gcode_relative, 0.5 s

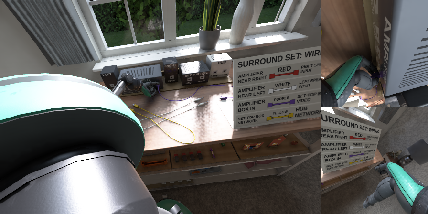R 535 -40 257, 0 0 -100, 100 0 0, 96, tips 15 -12 123, 21 106 124, 4 106 125, -13 107 122, -28 104 102. L 470 623 55, 99 -6 -12, 13 3 99, 10, tips 13 -34 124, 21 -59 126, 5 -59 126, -10 -43 56, -22 -41 51. Base. Head 52 40. Camera 117 67 517, 38 60 -70, 77 -62 -12

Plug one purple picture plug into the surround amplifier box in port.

T2 G91 G1 X-22.4 Y-4.9 Z6.5 A1.3 B1.6 C0.1 S22.1
T2 M100 (thumb) 0.5 10.6 0.5
T2 M100 (index) 0.0 -10.1 -0.2
T2 M100 (middle) -0.7 -10.3 0.0
T2 M100 (ring) 0.1 0.1 2.4
